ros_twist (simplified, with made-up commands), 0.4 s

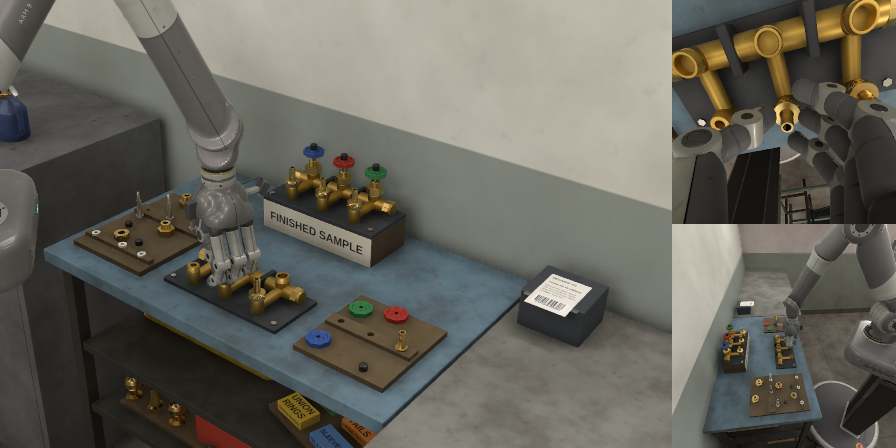R 468 105 72, 0 1 -100, 38 -92 0, 22, tips 0 -20 175, 30 16 176, 0 25 178, -30 16 176. Base. Camera 324 -1283 917, 22 85 -48, 97 -24 2

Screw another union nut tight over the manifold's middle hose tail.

twist: {linear: {x: 0.007, y: 0.000, z: 0.000}, angular: {x: 0.00, y: 0.01, z: -2.06}}
gripper: {position: 0.006}
thumb: {thumb_x: 0.000, thumb_y: 0.000, thumb_z: 0.000}
index: {index_x: 0.000, index_y: 0.000, index_z: 0.000}
middle: {middle_x: 0.000, middle_y: 0.000, middle_z: 0.000}
ring: {ring_x: 0.000, ring_y: 0.000, ring_z: 0.000}
cmd_vel: {linear: {x: 0.000, y: 0.000}, angular: {z: 0.000}}
